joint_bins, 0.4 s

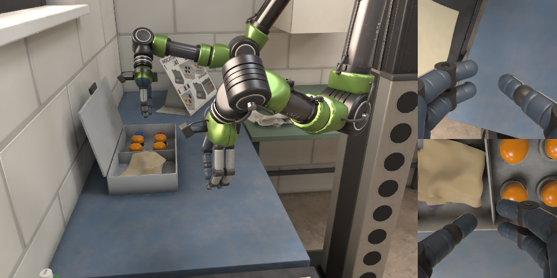R joints 1 26 77 46 -100 98, 625 -138 194, 0 9 -100, 1 -100 -9, 18, tips 0 -18 145, 12 17 146, -12 17 146. L joints 34 2 115 48 -115 92, 444 366 219, 14 0 -99, 29 -96 4, 19, tips 0 19 145, 12 -17 146, -12 -17 146. Torso joints 747. Base. Camera 498 1004 594, -7 -91 -41, -100 8 -1

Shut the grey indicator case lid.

128 128 127 128 129 127 36 128 128 128 128 128 128 128 128 128 128 128 127 127 129 126 38 128 128 128 128 128 128 128 128 128 157 128 128 128
